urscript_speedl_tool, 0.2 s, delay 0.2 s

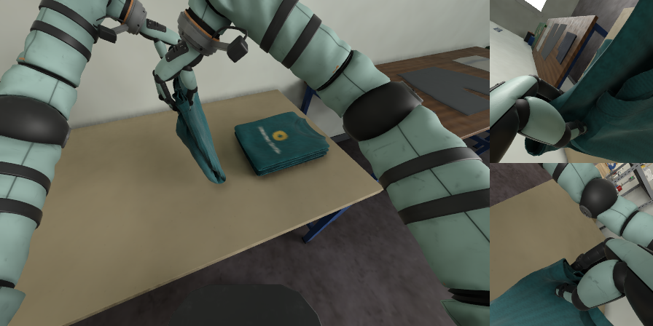R -127 184 304, -7 99 9, -96 -4 -28, 2, tips 15 33 103, 18 47 105, 4 47 105. L -182 182 496, 4 98 20, -96 9 -26, 2, tips 14 -33 103, 18 -47 105, 4 -47 105. Base. Head 0 40. Camera 520, 0 77 64, 100 0 0

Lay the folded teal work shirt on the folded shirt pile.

speedl(in_tool([0.002, 0.001, -0.001, 0.00, 0.00, 0.00]), a=5) # right
rq_move(254) # right
set_thumb([0.000, 0.000, 0.000]) # right
set_index([0.000, 0.000, 0.000]) # right
set_middle([0.000, 0.000, 0.000]) # right
speedl(in_tool([0.001, 0.001, -0.002, 0.00, 0.00, 0.00]), a=5) # left
rq_move(255) # left
set_thumb([0.000, 0.000, 0.000]) # left
set_index([0.000, 0.000, 0.000]) # left
set_middle([0.000, 0.000, 0.000]) # left
set_base([0.015, -0.046, 0.00])
set_head([0.00, 0.00])
